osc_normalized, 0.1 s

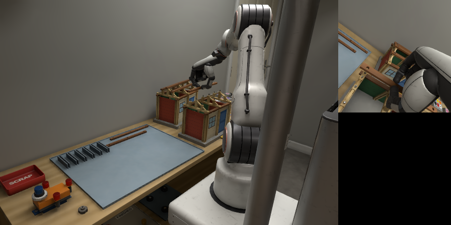R 534 -433 255, -1 1 -100, 100 2 -1, 0, tips 24 52 154, 26 82 155, 9 64 90, -15 60 80, -31 59 72. Base. Camera -208 623 616, 63 -69 -36, -73 -68 4

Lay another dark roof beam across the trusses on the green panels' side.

[-0.006, -0.003, -0.032, 0.004, 0.001, 0.003, 1.00, 0.000, 0.000, 0.000, 0.000, 0.000, 0.000, 0.000, 0.000, 0.000, 0.000, 0.000, 0.000, 0.000, 0.000, 0.000, 0.000, 0.000, 0.000]
